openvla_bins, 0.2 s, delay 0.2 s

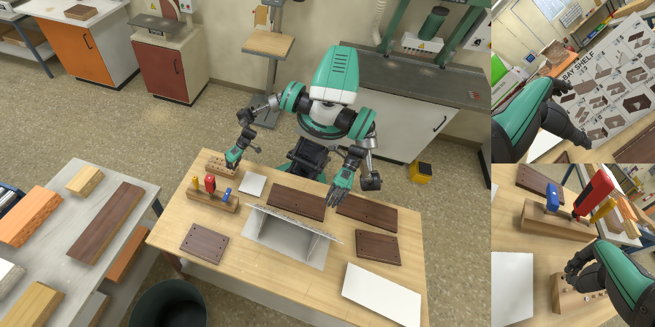R -63 22 1362, -3 60 80, -79 47 -39, 0, tips 15 39 124, 24 52 125, 6 54 125, -10 41 62, -21 40 56. L 374 141 1096, -21 79 57, 49 -42 77, 96, tips 15 12 123, 21 -106 124, 4 -106 125, -13 -107 122, -28 -104 102. Base. Camera 1209, 3 -60 -80

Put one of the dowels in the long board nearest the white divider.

166 139 122 129 110 105 0 128 128 128 128 128 128 128 128 128 128 128 128 128 128 128 128 128 128 128 128 128 255 128 128 128 128 128 128 128 128 128 128 128 128 128 128 128 128 128 128
